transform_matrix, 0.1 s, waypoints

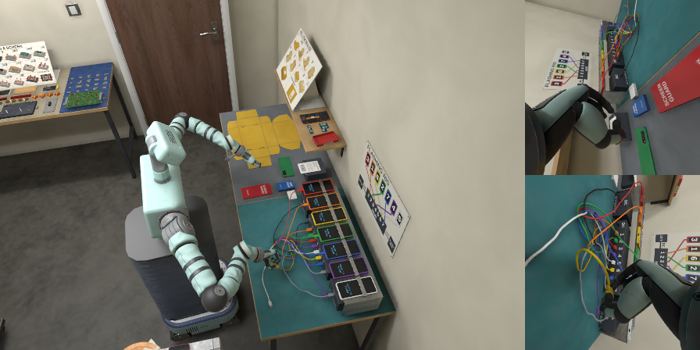R 419 -334 117, 35 -51 -79, 82 57 0, 3, tips 15 28 90, 15 48 92, 6 38 52. L 485 259 145, 58 12 -81, -43 89 -17, 7, tips 15 -25 90, 15 -54 91, 6 -37 62. Base. Camera 196 -1119 1635, 15 65 -75, 97 -26 -3
right matrix: -0.446 0.824 0.349 0.419 0.650 0.567 -0.506 -0.334 -0.615 0.001 -0.789 0.117; gripper: 0.003; thumb: 0.015 0.028 0.090; index: 0.015 0.048 0.092; middle: 0.006 0.038 0.052
left matrix: -0.696 -0.429 0.576 0.485 -0.445 0.887 0.122 0.259 -0.564 -0.171 -0.808 0.145; gripper: 0.007; thumb: 0.015 -0.025 0.090; index: 0.015 -0.054 0.091; middle: 0.006 -0.037 0.062
base: 0.000 0.000 0.000

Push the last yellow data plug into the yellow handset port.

right matrix: -0.541 0.728 0.420 0.436 0.578 0.686 -0.443 -0.288 -0.610 0.003 -0.792 0.130; gripper: 0.001; thumb: 0.017 0.043 0.081; index: 0.019 0.034 0.082; middle: 0.006 0.037 0.053
left matrix: -0.696 -0.428 0.576 0.485 -0.445 0.887 0.122 0.259 -0.563 -0.171 -0.808 0.144; gripper: 0.008; thumb: 0.016 -0.025 0.090
base: 0.000 0.000 0.001
